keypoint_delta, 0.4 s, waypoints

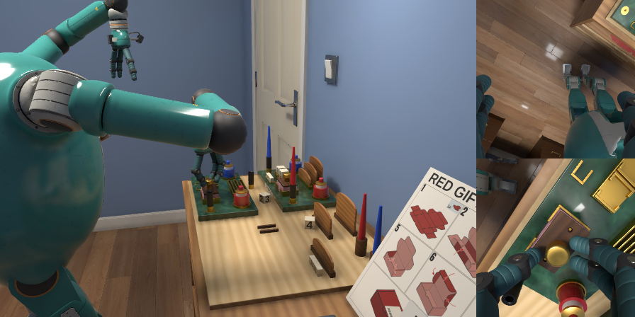R -98 412 1081, 0 100 0, 63 0 78, 28, tips 0 -23 145, 12 22 146, -12 22 146. L -392 124 1352, 0 100 -1, 62 -1 -78, 126, tips 0 75 145, 12 -74 147, -12 -74 147. Base. Camera 507, -1 31 95, 100 3 0

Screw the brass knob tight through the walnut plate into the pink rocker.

R502500500542500486459500514t500500500i500500500m500500500 L500500500 B500500500
